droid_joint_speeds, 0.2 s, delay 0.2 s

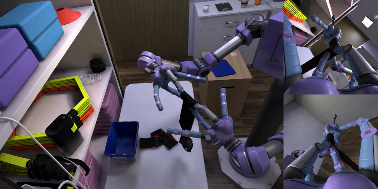R joints 53 16 71 141 -123 168, 691 -137 554, 0 99 -13, -2 -13 -99, 0, tips 0 -11 182, 115 0 177, -2 8 183, -128 0 172. L joints 43 -7 74 124 -100 156, 688 -65 527, 0 -98 18, 15 17 97, 13, tips 0 16 179, 145 0 159, 0 -16 179, -145 0 159. Camera 1078 303 1140, -30 -66 -69, -83 54 -15

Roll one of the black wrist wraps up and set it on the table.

[0.00, 0.00, 0.00, 0.00, 0.00, 0.00, 1.00, 0.000, 0.000, 0.000, 0.000, 0.000, 0.000, 0.000, 0.000, 0.000, 0.000, 0.000, 0.000, 0.01, 0.02, 0.01, 0.02, 0.00, 0.02, 1.00, 0.000, -0.018, 0.001, 0.000, 0.000, 0.000, 0.000, 0.016, 0.002, 0.000, 0.000, 0.000]
